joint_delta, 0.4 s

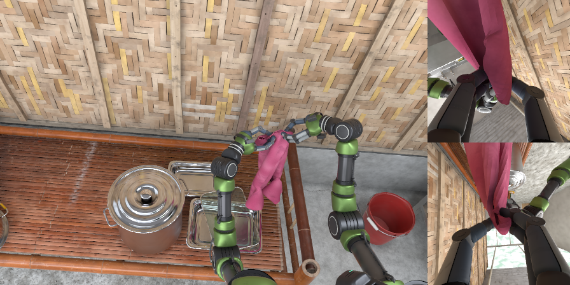R joints -10 61 82 32 -85 -135, 724 66 669, -3 82 -57, -100 -3 0, 0, tips 0 -5 142, 12 8 145, -12 6 144. L joints 8 33 106 52 -48 -153, 725 120 640, 46 -87 -18, 79 31 53, 0, tips 0 10 146, 12 -6 148, -12 -6 147. Torso joints 438. Camera -176 384 1783, 60 -3 -80, 4 -100 7

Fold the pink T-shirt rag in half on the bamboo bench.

R501505497507504507500t500519488i500481491m500485492 L509571479454365590500t500468480i500526485m500524486
